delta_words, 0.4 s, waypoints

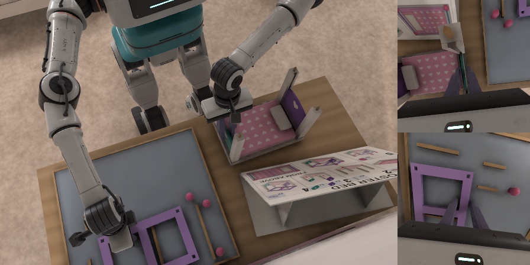R -210 939 104, 0 100 0, -36 0 93, 38. L 72 885 379, 6 99 -16, -94 0 -34, 20. Base. Camera 963, -1 92 40, 100 1 0

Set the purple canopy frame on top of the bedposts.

R right 0 tipaway 0 close 38 L right 0 ccw 1 B501500500
